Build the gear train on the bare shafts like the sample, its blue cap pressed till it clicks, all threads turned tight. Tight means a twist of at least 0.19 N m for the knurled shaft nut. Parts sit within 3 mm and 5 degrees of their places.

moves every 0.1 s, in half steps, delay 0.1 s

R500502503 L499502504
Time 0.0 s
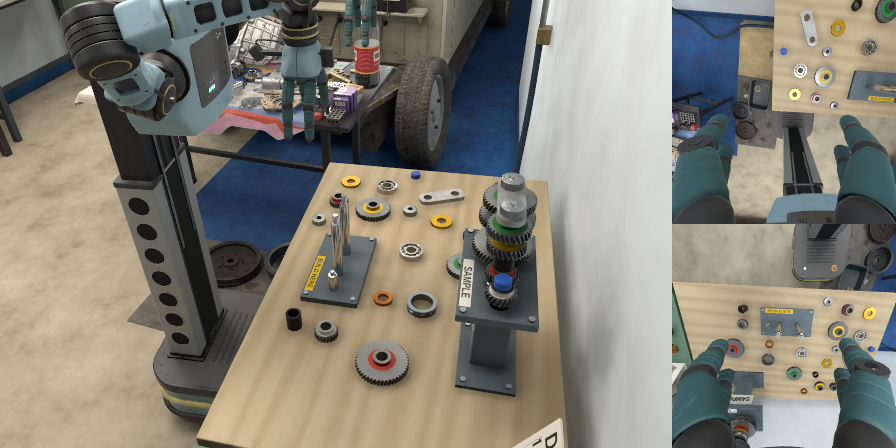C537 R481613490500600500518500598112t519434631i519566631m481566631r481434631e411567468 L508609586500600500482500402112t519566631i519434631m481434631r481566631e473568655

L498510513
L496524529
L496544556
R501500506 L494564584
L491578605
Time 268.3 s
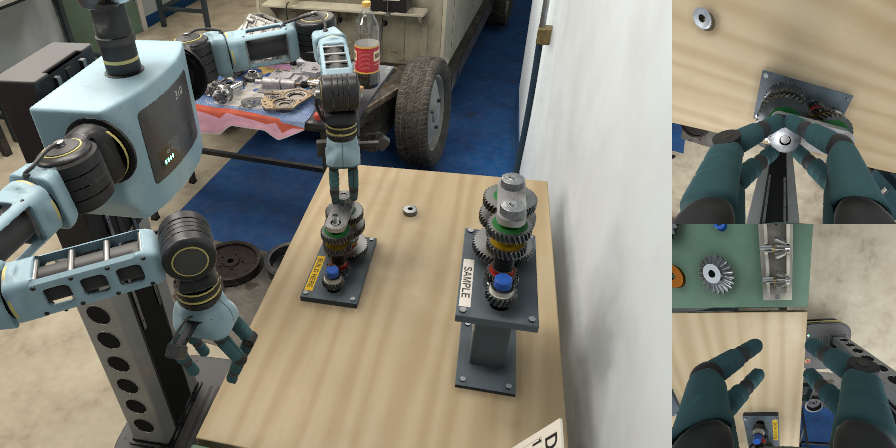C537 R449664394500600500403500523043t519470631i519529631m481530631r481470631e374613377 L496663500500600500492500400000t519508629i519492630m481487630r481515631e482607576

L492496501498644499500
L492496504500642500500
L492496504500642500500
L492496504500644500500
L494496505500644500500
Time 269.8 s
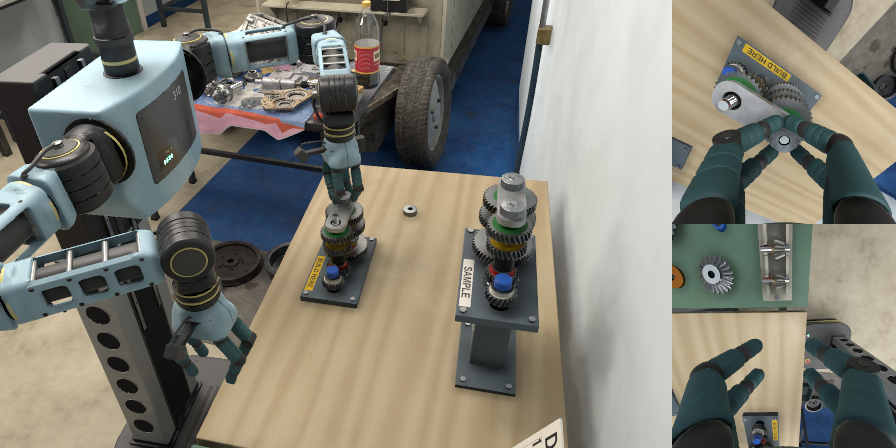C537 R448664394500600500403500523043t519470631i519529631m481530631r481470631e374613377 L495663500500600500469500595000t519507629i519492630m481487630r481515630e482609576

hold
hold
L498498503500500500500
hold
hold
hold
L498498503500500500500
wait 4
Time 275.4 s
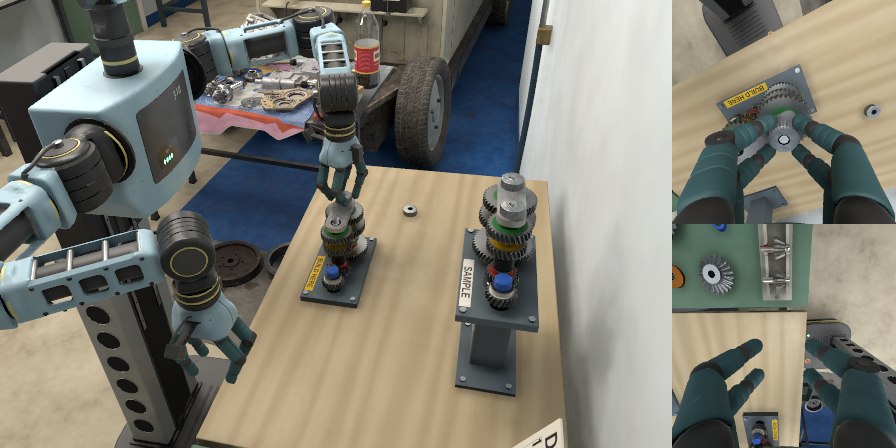C537 R448664394500600500403500523043t519470631i519529631m481530631r481470631e374613377 L495663500500600500562500579015t519516631i519484631m481483631r481516631e482605576

L499500502500592500500t500495500i500505500m500499500
L498500503500626500500t500499499i500502499m500502499r500497499
L498500503500642500500t500496498i500508496m500509497r500489496
L499500502500646500500t500493497i500513494m500516494r500482493e500500500
L497498500500648500500t500491496i500515493m500518493r500480491
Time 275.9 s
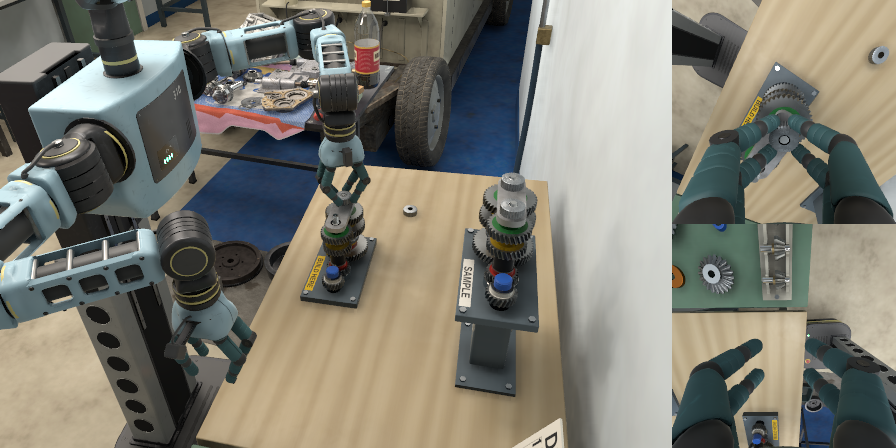C537 R448664394500600500403500523043t519470631i519529631m481530631r481470631e374613377 L495663500500600500598500522006t519511630i519489630m481485631r481516631e482606576

L497498500500648500500i500513494m500516493
L496498502500648500500i500514494r500481492
L496496502500648500500
L496496502500648500500m500514494r500482493
L496496502500648500500
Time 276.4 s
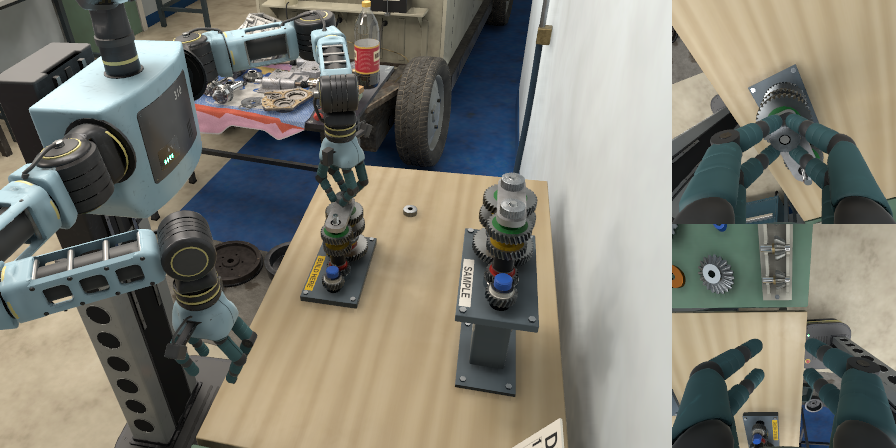C537 R449664394500600500403500523043t519470631i519529631m481530631r481470631e374613377 L495663500500600500578500437003t520509630i519490630m481488630r481513631e482607576

L496496502499650502500
L496496502499650502500
L496496502500650500500e500498500
L496496502498648499500
L494496501498648499500
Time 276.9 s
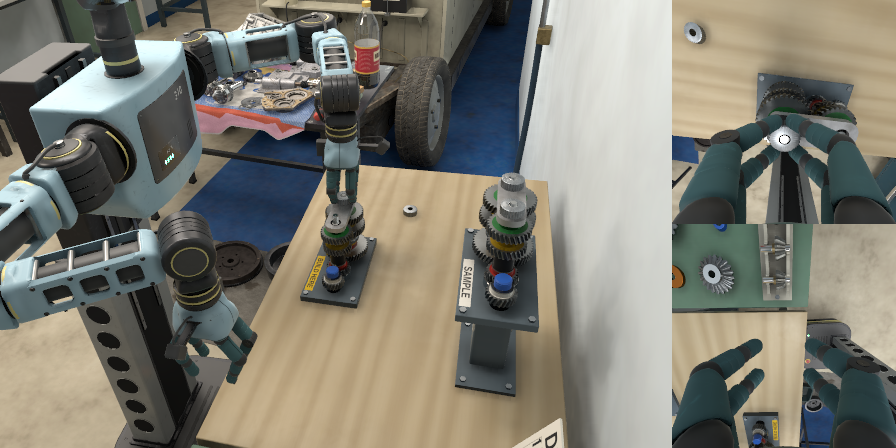C537 R449664394500600500403500523043t519470631i519529631m481530631r481470631e374613377 L496663500500600500478500403003t520509630i519490630m481488630r481513631e482608576

L495496504500648500500
L495496504500648500500
L495496504500648500500
L495496504500648500500
L495496504500650500500
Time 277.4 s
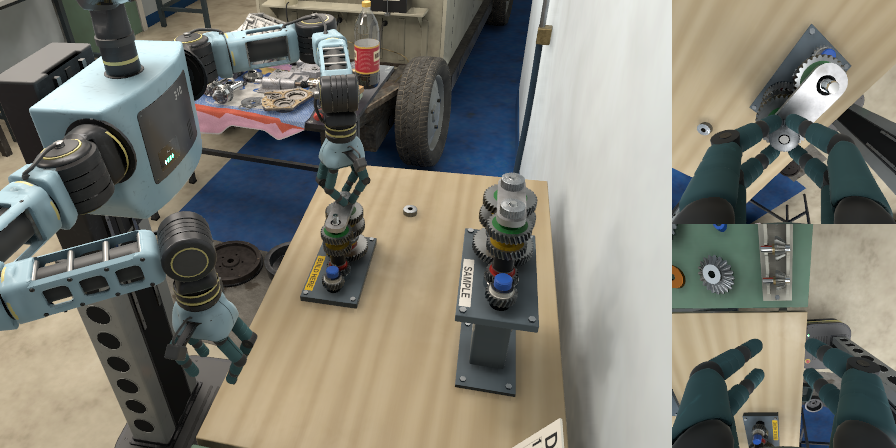C537 R449664394500600500403500523043t519470631i519529631m481530631r481470631e374613377 L495663500500600500406500467003t520509630i519490630m481488630r481513631e482609576

L495496504500650500500
L495496504499650502500e500498500
L496496505499648502500
L496496505500648500500t498494497i501514493m501515493r501483492
L496496505500640500500
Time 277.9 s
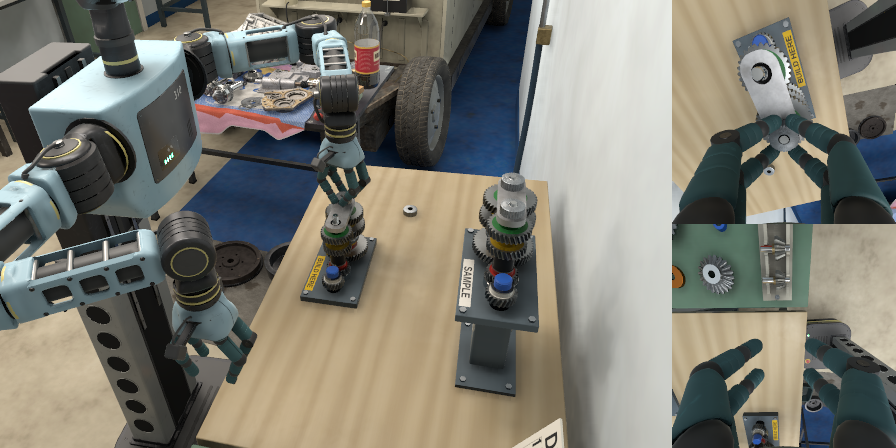C537 R449664394500600500403500523043t519470631i519529631m481530631r481470631e374613377 L495663500500600500422500563003t520509630i519490630m481488630r481513631e482609576

L496496505500604500500
L496496505500560500500t499494498i501514493m501515493r501483492
Li501514494m501515494r501483492
Li501514494m501515494r501483492
Li501514493m501515493r501483492
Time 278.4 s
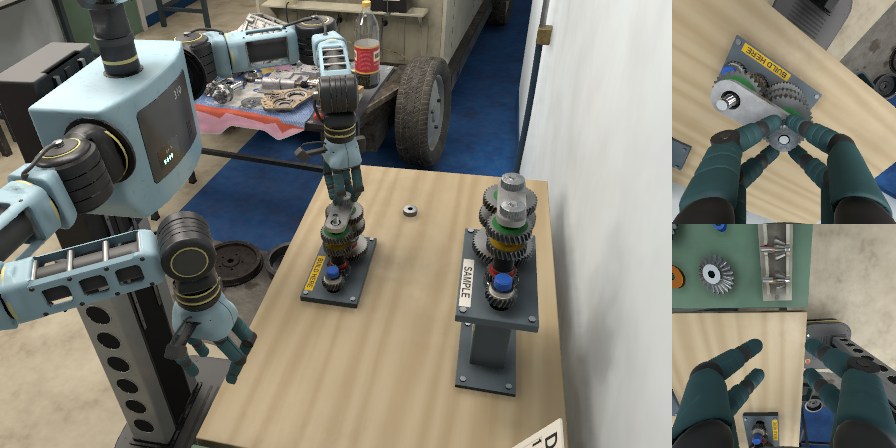C537 R449664394500600500403500523043t519470631i519529631m481530631r481470631e374613377 L495663500500600500467500594003t519509630i519490630m481488631r481512631e482610576

Li501515493m501515493r501483492
Lt499497499i501508497m501508497r501491497
L498496503500496500500t500501500i500500501m500500501r500501500
L498496503500494500500t500502500i500498500m500498500r500502500
L498498503500492500500t500504500i500496500m500496500r500504500
L498498503500468500500t499508500i500492499m500493499r500507499
L498498503500428500500t499510500i500491499m500493499r500507499
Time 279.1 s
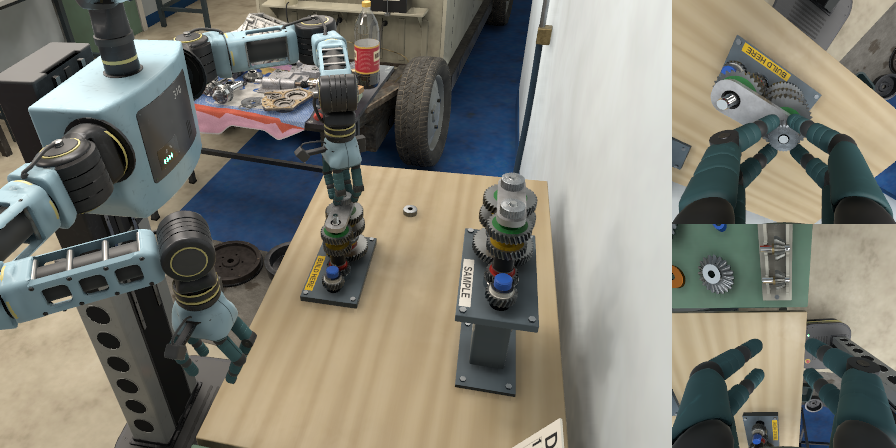C537 R448664394500600500403500523043t519470631i519529631m481530631r481470631e374613377 L495663500500600500466500594008t520511630i519487631m481485631r481515631e482609576

L499498502500390500500t499507501i500491500m500493500r500505500
L499498502500366500500i500496500m500498500r500501500
L499500502500356500500i500500501m500501500e500496500
L498500503500354500500
L498500503500352500500
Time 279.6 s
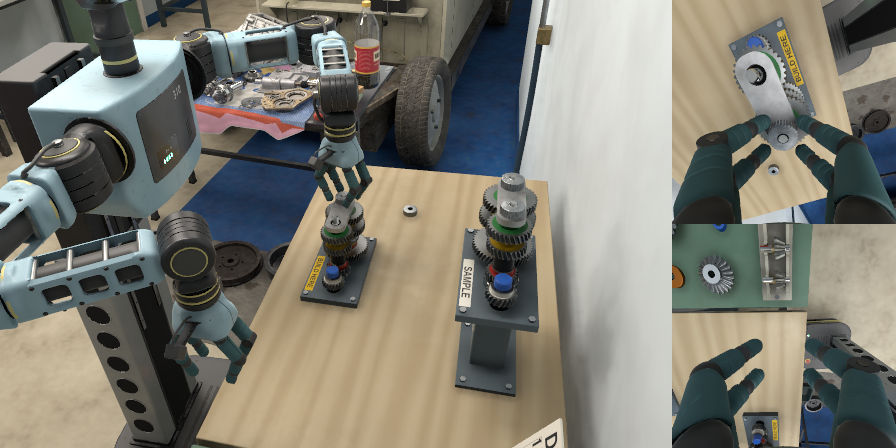C537 R448664394500600500403500523043t519470631i519529631m481530631r481470631e374613377 L495663500500600501415500552026t519520631i519478631m481478631r481521631e482609576

L498498503500352500500i500501500
L498498503498352499500
L499498502498352499500e499490502
L499500502500352500500
L498500503500352500500
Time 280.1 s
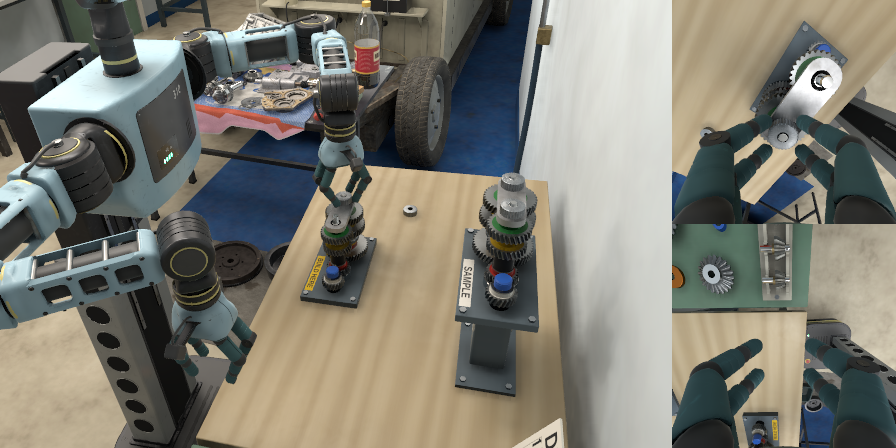C537 R448664394500600500403500523043t519470631i519529631m481530631r481470631e374612377 L495663500500600500410500456024t518520631i519480631m481479631r481520631e482609576

L498498503500352500500
L498498503500354500500
L499498502500354500500
L499500502500352500500
L499500502500352500500
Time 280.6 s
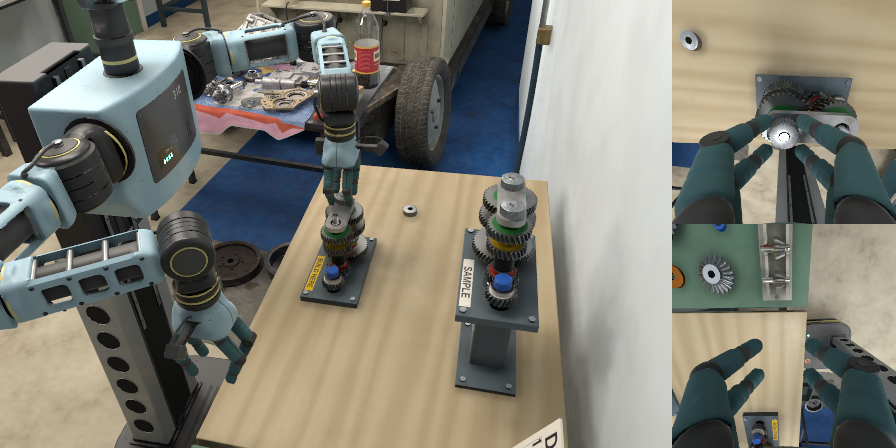C537 R448664394500600500403500523043t519470631i519529631m481530631r481470631e374613377 L495663500500600500489500401024t518520631i519480631m481479631r481520631e482608576

L498500503500352500500
L498500503500352500500e500488497
L498498503500352500500
L499498502500352500500
L499498502500352500500
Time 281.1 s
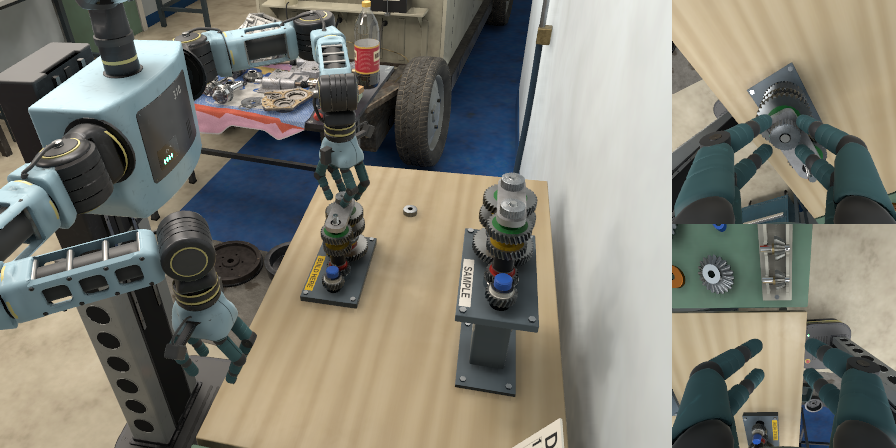C537 R448664394500600500403500523043t519470631i519529631m481530631r481470631e374613377 L495663500500600500572500431024t518520631i519480631m481479631r481520631e482607576

L499500502500352500500
L498500503500352500500
L498500503500354500500
L498498503500354500500
L499498502500378500500
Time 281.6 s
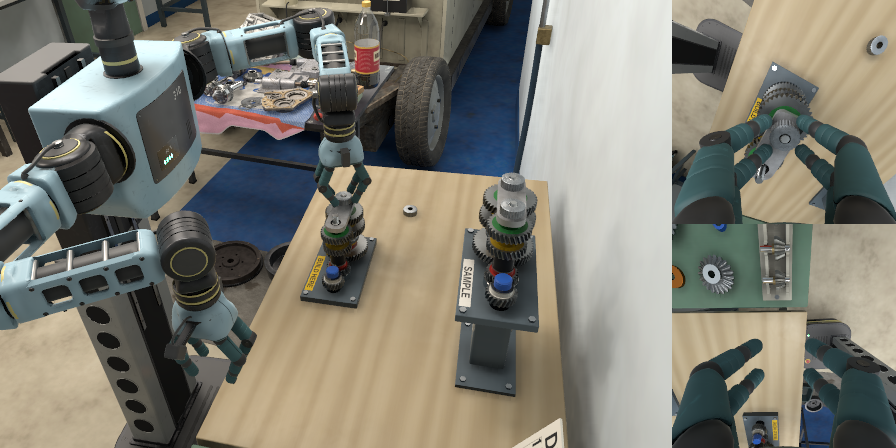C537 R448664394500600500403500523043t519470631i519529631m481530631r481470631e374613377 L495663500501600500594500533024t518520631i519480631m481479631r481520631e482606576

L499498502500418500500
hold
hold
hold
L498500503
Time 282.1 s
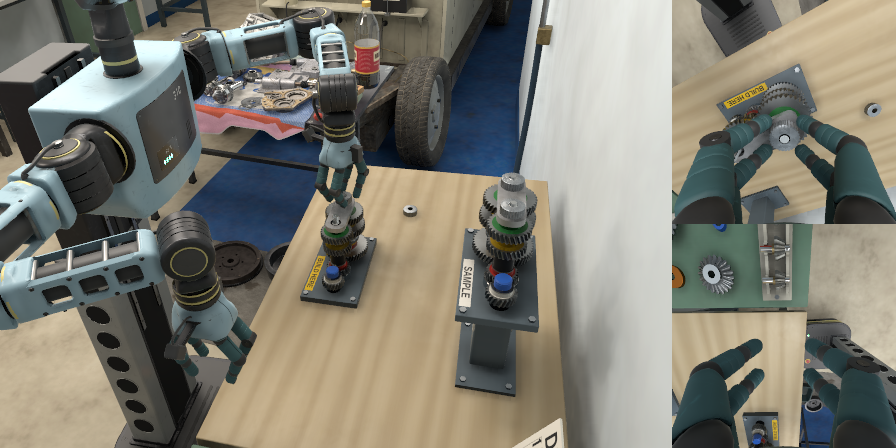C537 R448664394500600500403500523043t519470631i519529631m481530631r481470631e374613377 L495663500500600500563499578024t518520631i519480631m481479631r481520631e482605576

hold
Lt500495500i500505500m500504500r500495500
L499500502500504500500
Lt500495500i500505500m500504500
L499500502500506500500t500495500i500505500m500504500r500495500
L498500503500514500500t500495500i500505500m500504500r500501500
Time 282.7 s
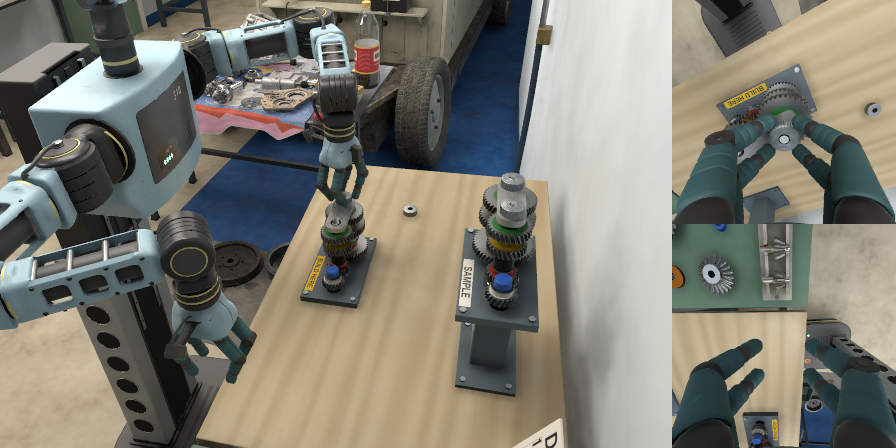C537 R448664394500600500403500523043t519470631i519529631m481530631r481470631e374613377 L495663500500600500563499577015t518515631i519485631m481483631r481517631e482605576

L498500503500550500500t500495500i500505500m500504500r500501500
L498500503500592500500t500500499i500506500m500499500
L498500503500626500500t500498500i500502500m500501500r500498500e500500500
L498500503500640500500t500495498i500507497m500506498r500492498
L499500502500646500500t500490497i500512494m500513495r500486495
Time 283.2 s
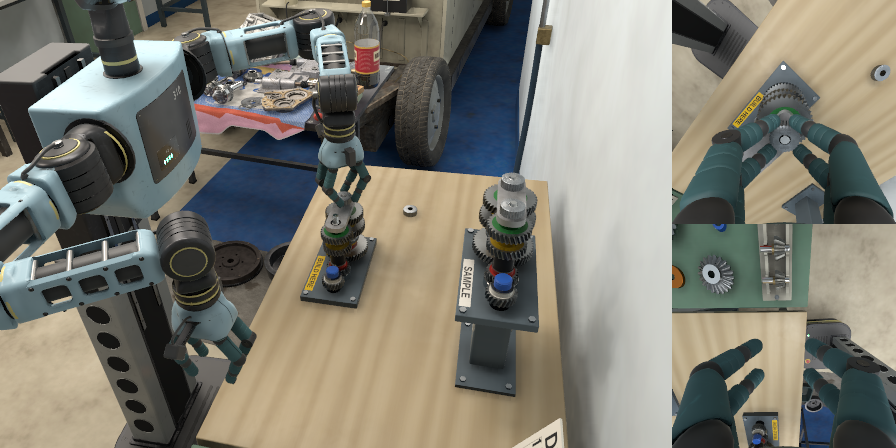C537 R448664394500600500403500523043t519470631i519529631m481530631r481470631e374613377 L495663500500600500592500539007t519512631i519489632m481484631r481518632e482606576

L499500502500648500500t500489495i500516492m500517493r500482493
L499498502500648500500
L497498500500648500500
L497498500500648500500
L497498500500650500500
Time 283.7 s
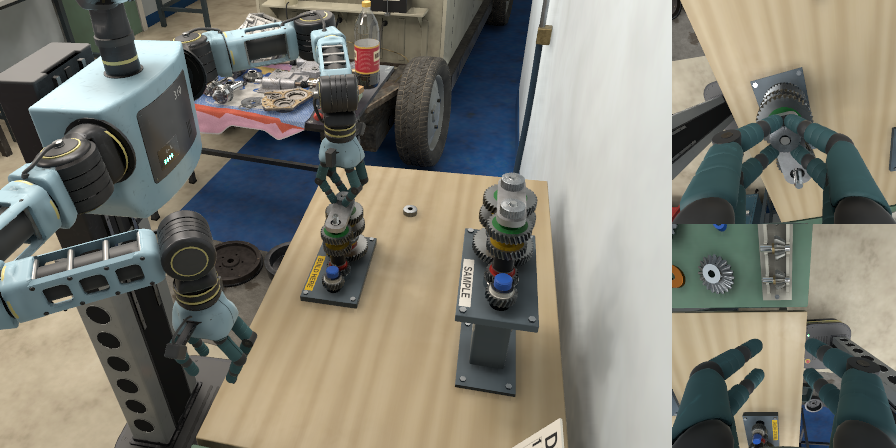C537 R449664395500600500403500523043t519470631i519529631m481530631r481470631e374613377 L495663501500600500582500443001t520508630i519491630m481487630r481515631e482607576

L496498499500650500500
L496498499500650500500e500496500
L494496501500648500500
L494496501500648500500
L494496501500648500500
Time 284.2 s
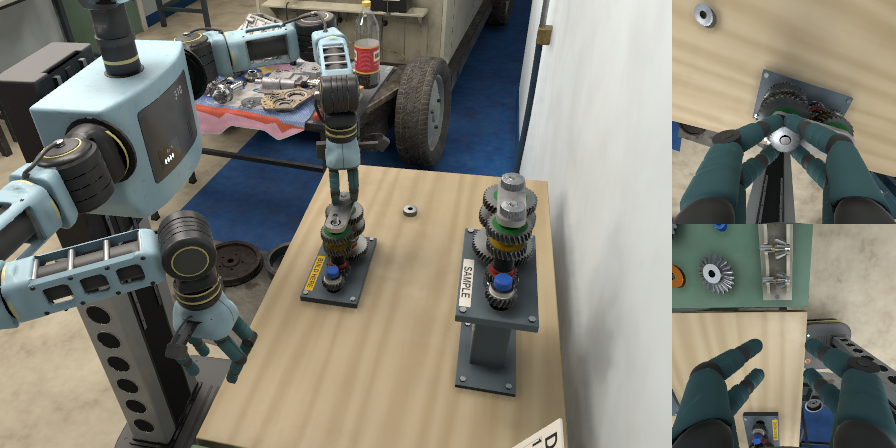C537 R449664394500600500403500523043t519470631i519529631m481530631r481470631e374613377 L496663500500600500495500400001t520508630i519491630m481488630r481515631e482607576

L494496501500650500500
L493496503499650502500
L493496503499650502500
L492496504500648500500
L492496504500648500500
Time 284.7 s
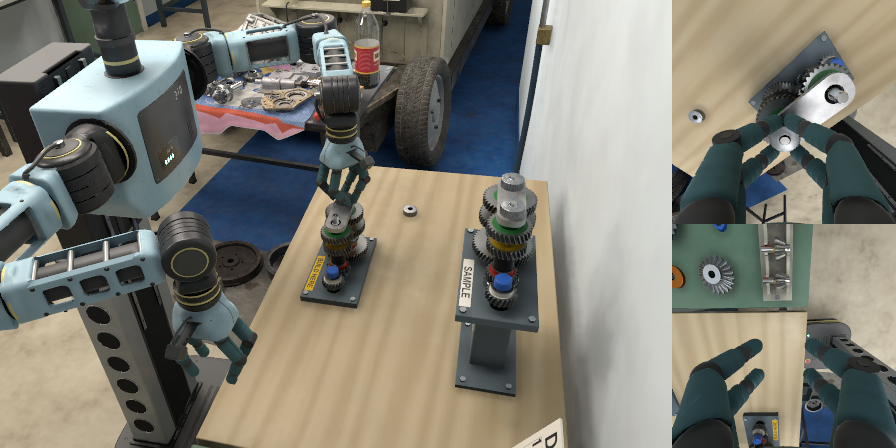C537 R449664394500600500403500523043t519470631i519529631m481530631r481470631e373613377 L496664500500600500413500451000t520507629i519491630m481487630r481515631e482608576

L494496505500648500500
L494496505500648500500
L494496505499648502500e500500500
L495496506499650502500e500498500
L495496506500650500500e500498500
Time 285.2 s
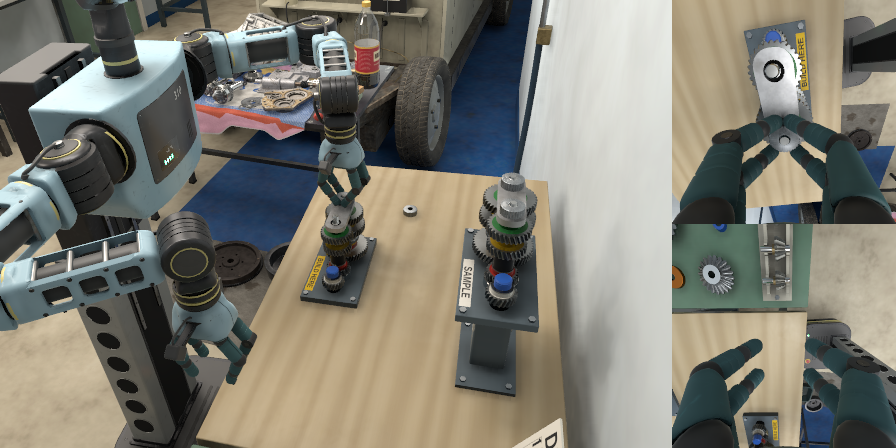C537 R448664394500600501403500523043t519470631i519529631m481530631r481470631e374613377 L495664500500600500412500548000t520507629i519491631m481487631r481514631e482609576

L495496506500642500500e500498500
L496496505500604500500
L498496506
hold
hold
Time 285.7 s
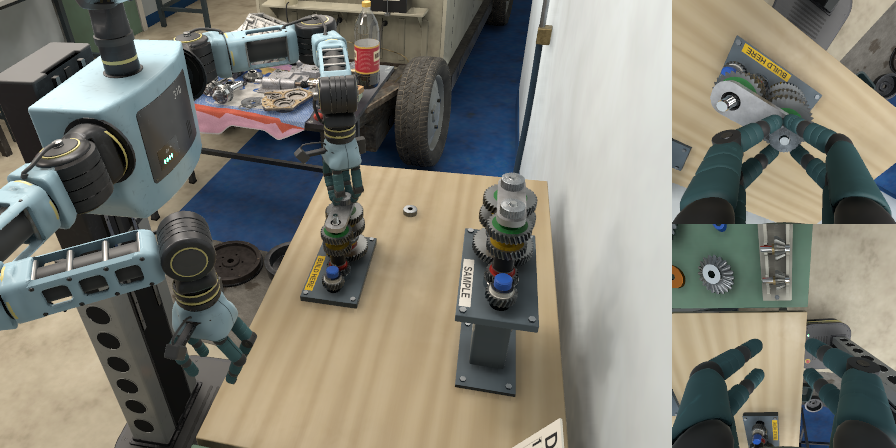C537 R448664394500600500403500523043t519470631i519529631m481530631r481470631e374612377 L495664500500600500468500595000t520507629i519491631m481487631r481514631e482609576

hold
hold
L498498503500500500500
hold
hold
hold
L498498503500500500500
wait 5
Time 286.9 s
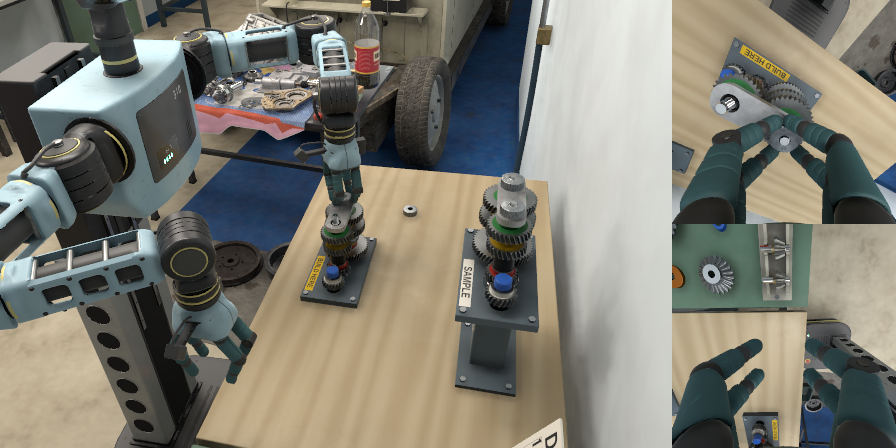C537 R448664394500600500403500523043t519470631i519529631m481530631r481470631e374612377 L495664500500600500470500595000t520507629i519491630m481487631r481514631e482609576

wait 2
L499498504500498500500
L498496506500494500500t499498498i500509495m500510495r500489495
L498496506500492500500t499506501i500499499m500501499r500498499
L498496506500484500500t499512502i500491500m500494500r500504500
L498496506500452500500t499513502i500490501m500493501r500506501
L499498504500412500500t499512501i500490500m500494500r500506500
L498498503500382500500t500505500i500494500m500496500r500504500
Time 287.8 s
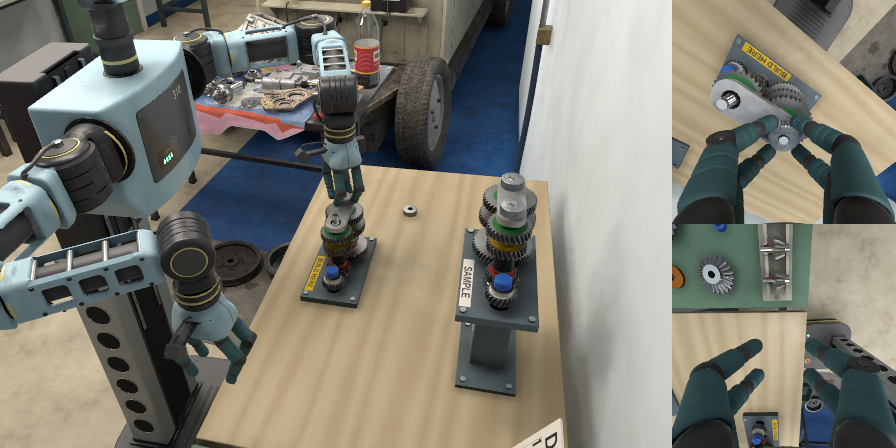C537 R448664394500600500403500523043t519470631i519529631m481530631r481470631e374612377 L495663500500600500461500592016t519516631i519484631m481482631r481517631e482609576

L499500502500366500500t500501500i500498500m500499500r500501500
L499500502500362500500t500498500
L499500502498360499500m500501500
L498498503498358499500e499492502
L498498503498358499500
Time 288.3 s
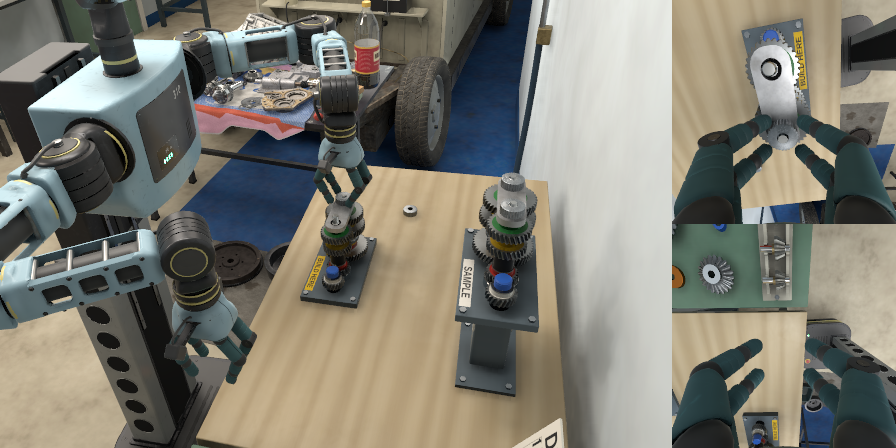C537 R448664394500600500403500523043t519470631i519529631m481530631r481470631e374612377 L495663500500600501405499531025t519520631i519479631m481479631r481520631e482609576

L498498503500358500500
L499498502500360500500
L499498502500360500500
L499500502500358500500
L498500503500358500500
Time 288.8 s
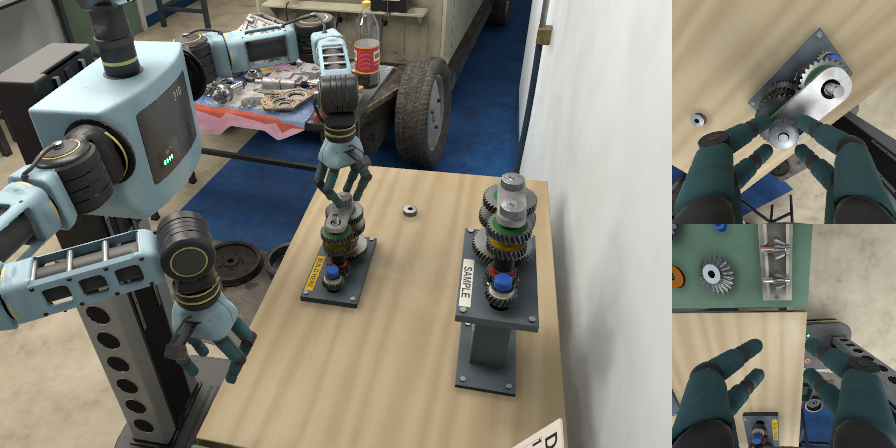C537 R448664394500600500403500523043t519470631i519529631m481530631r481470631e374613377 L495663500500600500420500439024t519520631i519480631m481480631r481520631e482608576

L498500503500358500500
L498500503500360500500
L499498502500360500500
L499498502500358500500
L499498502500358500500e501490496
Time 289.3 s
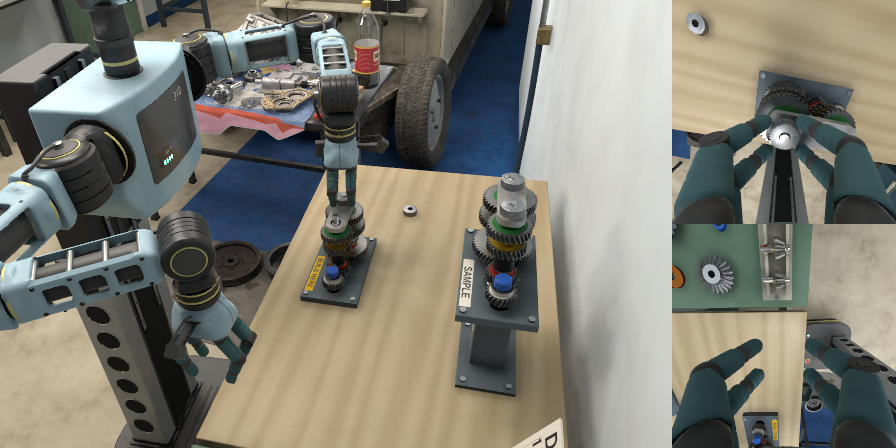C537 R448664394500600500403500523043t519470631i519529631m481530631r481470631e374613377 L495663500500600500504500400024t519520631i519480631m481480631r481520631e482608576

L498500503500358500500
L498500503500360500500
L498500503500360500500
L499498502500358500500
L499498502500358500500
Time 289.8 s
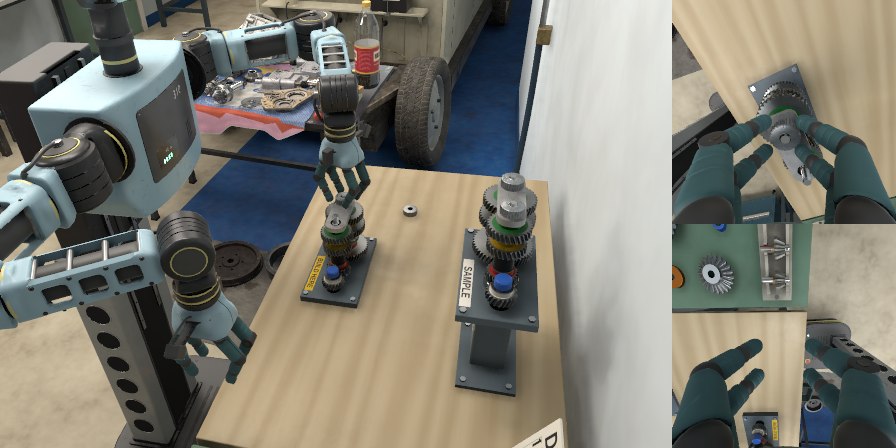C537 R448664394500600500403500523043t519470631i519529631m481530631r481470631e374612377 L495663500500600500585500447024t519520631i519480631m481480631r481520631e482607576

L499500502500358500500
L498500503500360500500
L498500503500366500500e501494496
L498498503500402500500
L499498502500442500500
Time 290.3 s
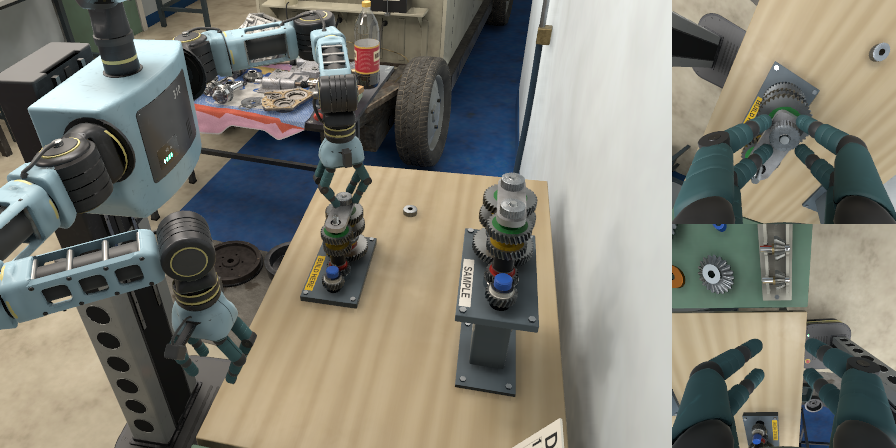C537 R448664394500600500403500523043t519470631i519529631m481530631r481470631e374612377 L495663500500600500592500539024t519520631i519480631m481480631r481520631e482607576

hold
hold
hold
hold
L498500503500504500500t500495500i500504500m500505500r500495500
L498500503500506500500
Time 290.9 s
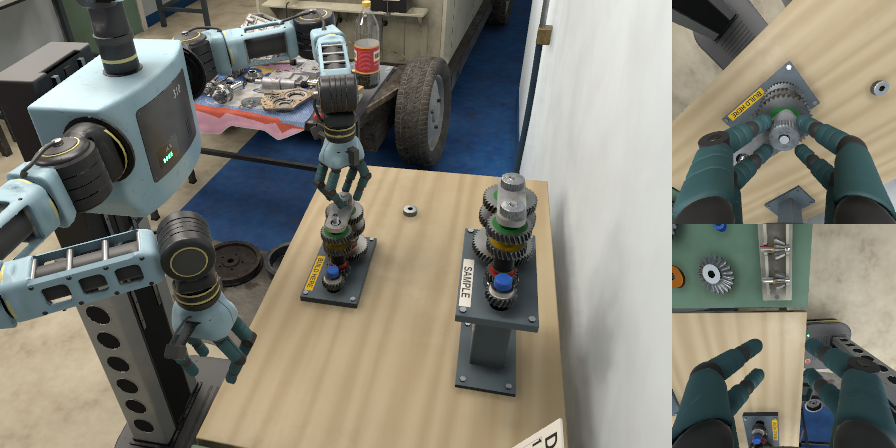C537 R448664394500600500403500523043t519470631i519529631m481530631r481470631e374612377 L495663500500600500580500561024t519520631i519480631m481480631r481520631e482606576

L498500503500508500500t500495500i500504500r500495500
L498500503500514500500t500495500i500504500m500505500r500495500
L498500503500548500500t500495500i500504500m500505500r500499500
L498500503500588500500t500495500i500504500m500499500
L496500502500620500500t500501500i500504500m500499500r500500499
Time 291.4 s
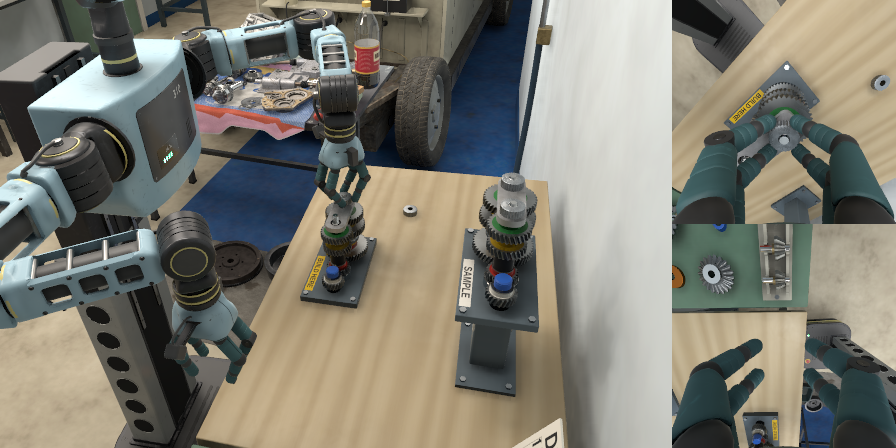C537 R448664394500600500403500523043t519470631i519529631m481530631r481470631e374612377 L495663500500600500585500553012t519513631i519485631m481485631r481516632e482606576

L496500502500636500500i500505500
L497500500500640500500i500505500
L499500502500642500500i500505500
L500498500500642500500t500499499i500501499m500502499r500497499
L500498500500644500500t500495498i500507497m500509497r500491497e500500500
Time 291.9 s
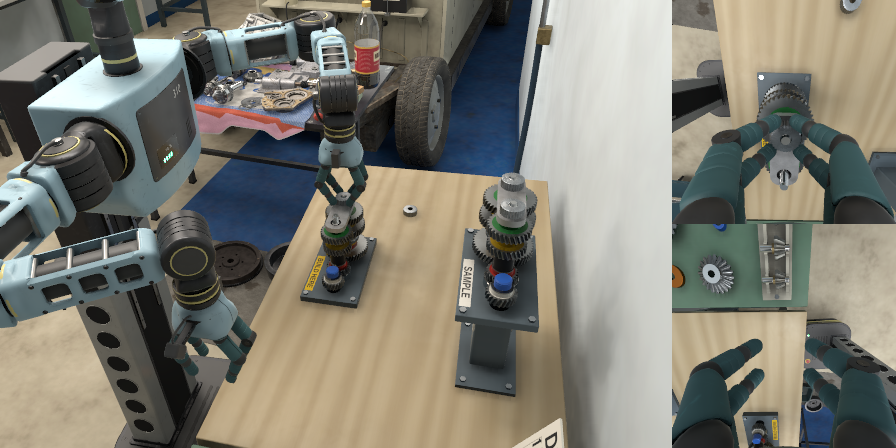C537 R448664395500600500403500523043t519470631i519529631m481530631r481470631e374612377 L495664501500600500595500469007t519513631i519490631m481484631r481518631e482607576

L497498500498644499500t500491497i500512494m500514495r500485495
L497498500498644499500t499490496i500516492m500516493r500483493
L496498499500644500500
L496498499500644500500
L496496499500644500500
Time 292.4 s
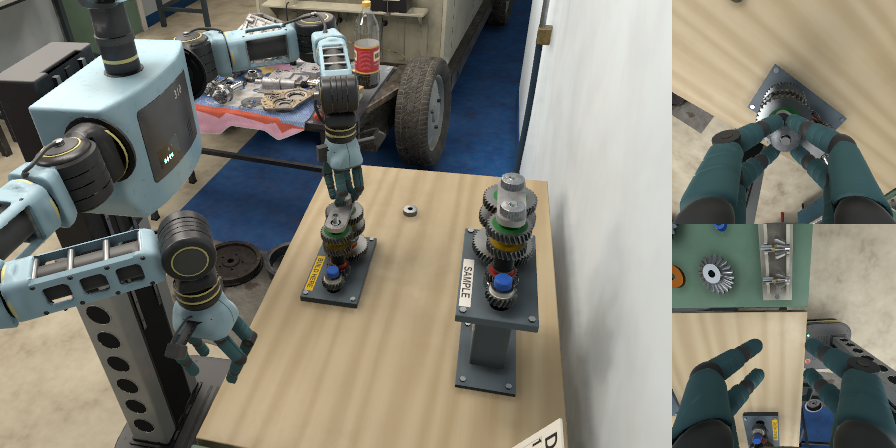C537 R449664395500600500403500523043t519470631i519529631m481530631r481470631e374612377 L496664501500600500528500404003t519510630i519491630m481488630r481515631e482608576

L494496501499644502500
L494496501500642500500e500498500
L493496503500642500500
L493496503500644500500
L493496503499640502500
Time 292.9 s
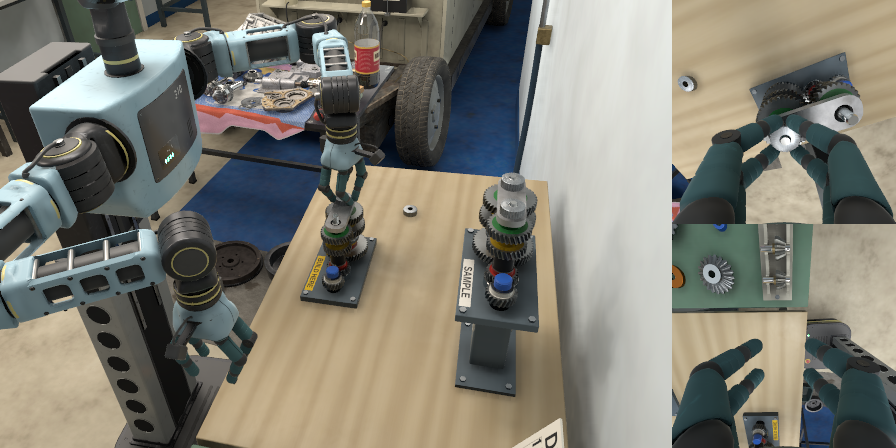C537 R449664394500600500403500523043t519470631i519529631m481530631r481470631e374612377 L496664500500600500436500423003t519510630i519491630m481488630r481515630e482608576

L493496503499618502500
L492496504499590502500
L494496505500570500500
L494496505500560500500
L494496505500556500500
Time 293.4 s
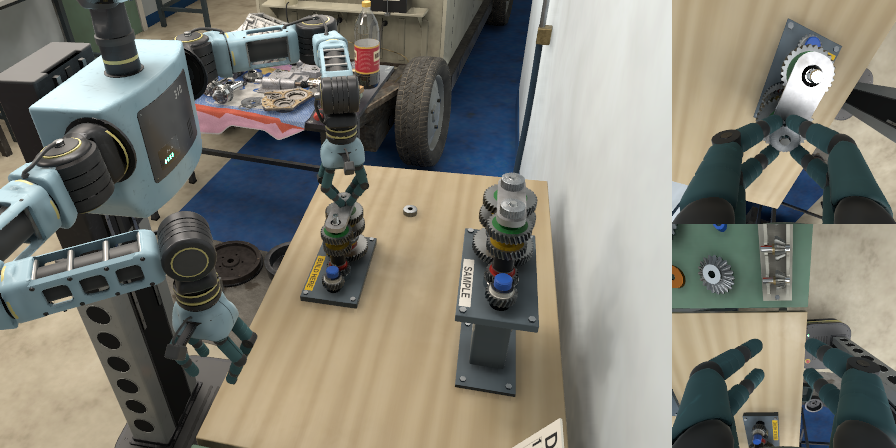C537 R449664394500600500403500523043t519470631i519529631m481530631r481470631e373612377 L496664500500600500401500489003t519509630i519491630m481487630r481515630e482609576

L494496505500554500500
L494496505500554500500
L494496505500554500500
L495496506500554500500
L495496506500554500500
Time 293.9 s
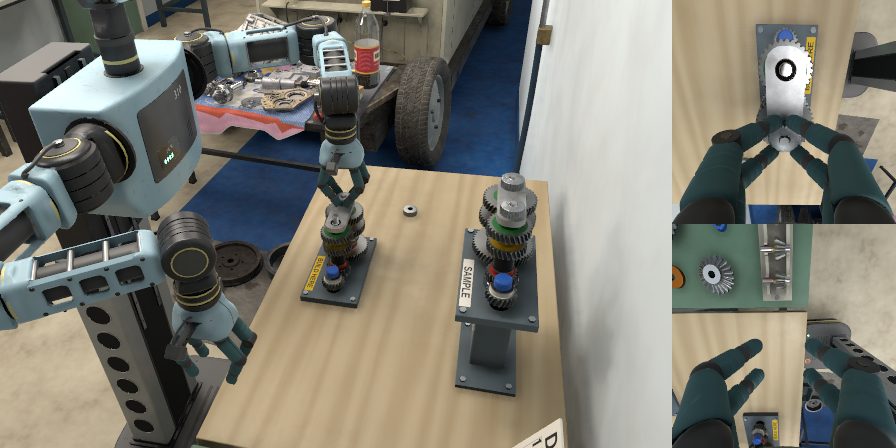C537 R449664394500600500403500523043t519470631i519529631m481530631r481470631e374612377 L495664500500600500404500527002t519509629i519491630m481487630r481514630e482610576

L495496506500554500500
L495496506500554500500
L495496506500556500500
L495496506500556500500
L495496506500554500500e501492496
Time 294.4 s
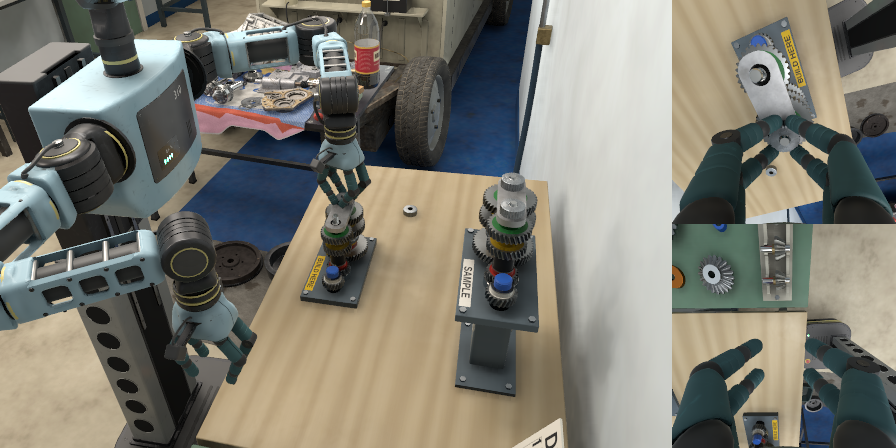C537 R449664394500600501403500523043t519470631i519529631m481530631r481470631e374612377 L495664500500600500420500560002t519509629i519490630m481487630r481514630e482610576

L498496506500554500500
L498496506500554500500
L498496506500552500500
L498496506500540500500
hold
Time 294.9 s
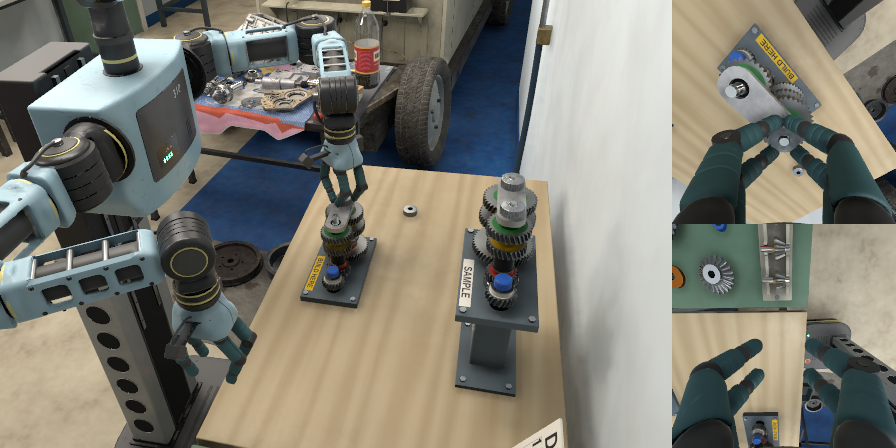C537 R448664394500600500403500523043t519470631i519529631m481530631r481470631e374612377 L495664500500600500447500585000t519507629i519491630m481488630r481514630e482609576

hold
L498498503500498500500
hold
hold
hold
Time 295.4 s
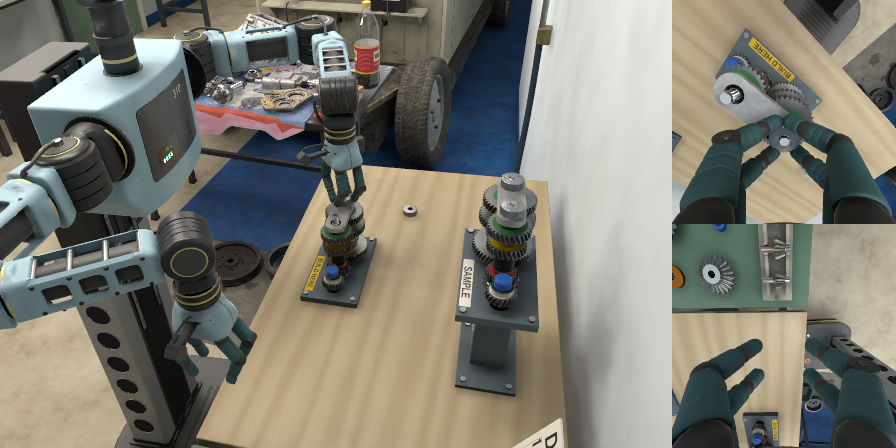C537 R448664394500600500403500523043t519470631i519529631m481530631r481470631e374612377 L495664500500600500454500589000t520506628i519491630m481488630r481514630e482609576

hold
L498498503500512500500
L498498503500522500500
L498498503500524500500
hold
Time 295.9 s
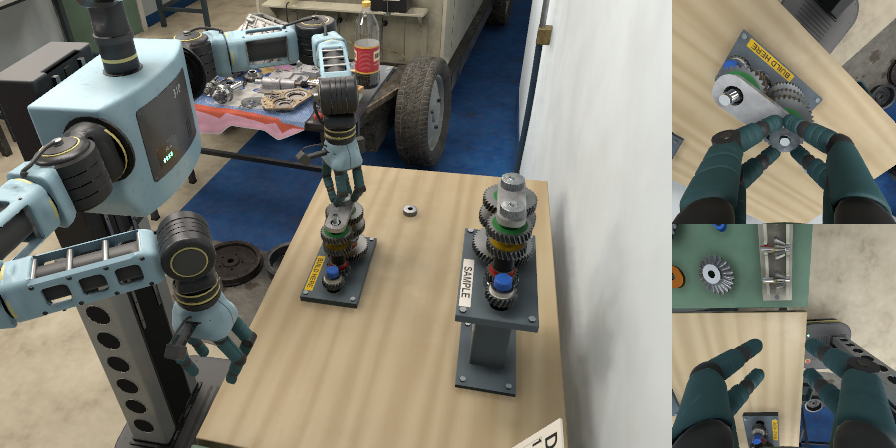C537 R448664394500600500403500523043t519470631i519529631m481530631r481470631e374612377 L495664500500600500459500591000t520506628i519491630m481489630r481515630e482609576

hold
L496498505
hold
hold
L498498503500500500500
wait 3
Lt499498499i500513494m500510496r500487495
Lt499506501i500502498m500501499r500496498
Lt499517502i500488500m500488501r500508500
